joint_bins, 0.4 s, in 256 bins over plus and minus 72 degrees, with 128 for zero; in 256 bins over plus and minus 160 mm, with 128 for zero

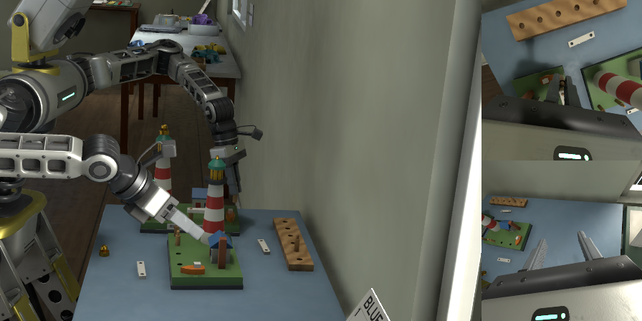R joints 60 94 -61 111 -68 42 -27, 461 -362 254, 62 44 -65, 58 -82 0, 60. L joints 104 55 -119 108 -98 58 37, 472 244 127, 25 -7 -96, -30 -95 -1, 10. Torso joints 392. Base. Camera 680 -1564 728, -11 96 -28, 99 13 6

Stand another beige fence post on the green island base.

128 128 128 128 128 128 128 139 133 125 128 155 124 131 135 0 128 128 128 128
